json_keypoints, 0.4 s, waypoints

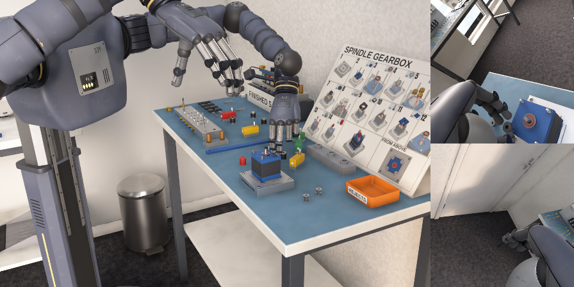R 559 -183 384, 0 0 -100, 100 0 0, 96, tips 15 -12 123, 21 106 124, 4 106 125, -13 107 122, -28 104 102. L 532 201 114, -1 1 -100, -27 96 1, 17, tips 15 -31 124, 24 -63 126, 7 -63 126, -10 -41 66, -21 -39 59. Base. Camera 939 -806 575, -47 80 -38, 87 49 -5
{"right": {"points": [559.1, -182.9, 503.7, 501.0, -182.8, 383.7, 617.0, -182.8, 383.7], "thumb": [14.9, -12.0, 123.1], "index": [21.1, 105.6, 124.2], "middle": [3.9, 106.3, 125.3], "ring": [-12.5, 106.7, 121.6], "little": [-28.1, 104.4, 102.2]}, "left": {"points": [532.7, 199.8, 233.6, 526.9, 218.6, 113.8, 537.0, 182.9, 113.5], "thumb": [15.0, -30.7, 124.1], "index": [23.9, -62.7, 125.6], "middle": [6.7, -63.0, 125.6], "ring": [-9.9, -40.6, 65.5], "little": [-21.0, -39.4, 59.5]}, "base": [0.0, 0.0, 0.000]}

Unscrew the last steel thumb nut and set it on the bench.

{"right": {"points": [559.5, -183.1, 503.4, 501.4, -183.0, 383.5, 617.4, -183.0, 383.4]}, "left": {"points": [533.4, 199.4, 233.6, 542.4, 215.8, 113.6, 523.6, 183.9, 113.6], "thumb": [14.2, -30.7, 124.2], "index": [23.9, -62.8, 125.6], "middle": [6.6, -63.1, 125.6], "ring": [-10.0, -40.7, 64.8], "little": [-21.4, -39.4, 58.8]}, "base": [0.0, -0.1, 0.000]}
